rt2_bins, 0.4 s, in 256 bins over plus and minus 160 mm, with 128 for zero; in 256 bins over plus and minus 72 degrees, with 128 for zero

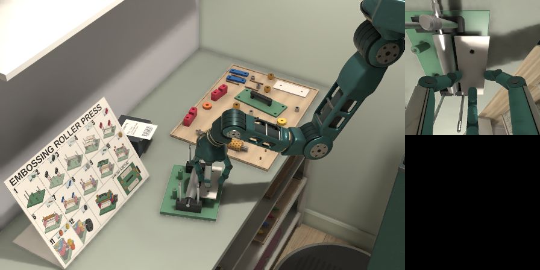R 427 259 79, -5 15 -99, -98 18 8, 37, tips 0 -32 152, 29 17 153, -13 8 146. Base. Camera -133 1345 1303, 36 -67 -65, -88 -48 1

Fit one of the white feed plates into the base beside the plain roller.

0 127 128 125 128 128 128 216 128 128 128 128 128 128 128 128 128 128 128 128
